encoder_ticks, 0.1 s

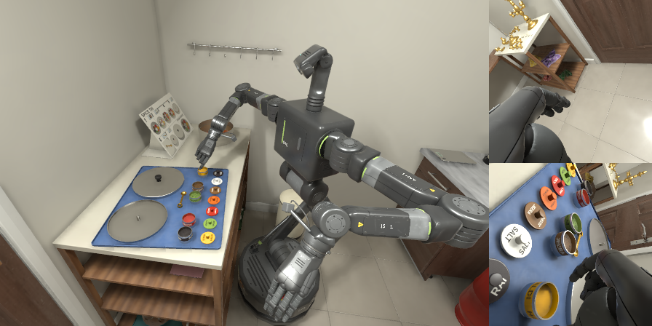R joints 81 88 -101 130 58 -33 -13, 378 -308 81, 37 -22 -90, 51 86 0, 42, tips 15 7 124, 15 86 126, 6 44 74, -10 40 66, -21 40 59. L joints 83 97 -82 124 62 -65 53, 377 452 168, 0 0 -100, -94 -34 0, 96, tips 15 12 123, 21 -106 124, 4 -106 125, -13 -107 122, -28 -104 102. Torso joints 328. Base. Camera 620 681 747, -37 -75 -55, -91 41 5
2969,3051,900,3529,2707,1674,1906,42,15,7,124,15,86,126,6,44,74,-10,40,66,-21,40,59,2991,3152,1119,3458,2756,1307,2654,96,15,12,123,21,-106,124,4,-106,125,-13,-107,122,-28,-104,102,328,0,0,2048

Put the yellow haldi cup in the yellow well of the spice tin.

2952,3045,890,3525,2669,1690,1931,43,15,7,124,15,86,126,6,44,74,-10,41,66,-22,40,58,2991,3152,1119,3457,2756,1307,2654,96,15,12,123,21,-106,124,4,-106,125,-13,-107,122,-28,-104,102,328,0,0,2048
